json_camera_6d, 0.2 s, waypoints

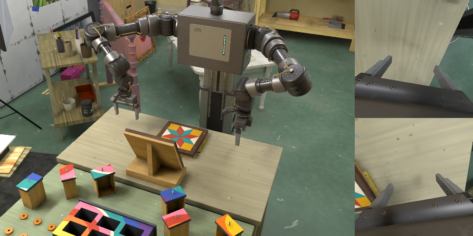R -266 -18 1911, 0 83 55, -92 -22 32, 110. L 307 89 1760, 0 83 55, 39 -51 77, 110. Base. Camera 1948, 1 -84 -55
{"right": {"position": [-0.266, -0.018, 1.911], "rotation": [-0.389, 0.508, -0.768, -0.921, -0.217, 0.323], "gripper": 0.110}, "left": {"position": [0.307, 0.089, 1.760], "rotation": [-0.920, -0.220, 0.324, 0.392, -0.507, 0.768], "gripper": 0.110}, "base": [0.000, 0.000, 0.000]}

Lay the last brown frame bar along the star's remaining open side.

{"right": {"position": [-0.265, -0.016, 1.913], "rotation": [-0.390, 0.508, -0.768, -0.921, -0.219, 0.323], "gripper": 0.110}, "left": {"position": [0.307, 0.089, 1.760], "rotation": [-0.920, -0.220, 0.324, 0.392, -0.507, 0.768], "gripper": 0.110}, "base": [0.000, 0.000, 0.000]}
